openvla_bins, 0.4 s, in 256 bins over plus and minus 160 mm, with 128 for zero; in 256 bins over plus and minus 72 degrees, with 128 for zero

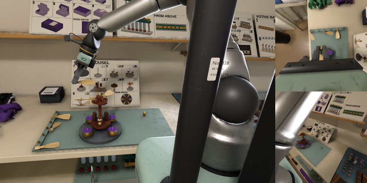R -259 -48 722, -46 86 23, -18 -34 92, 11. Camera 1295, 4 -93 -36

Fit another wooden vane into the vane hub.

199 138 143 129 130 130 17
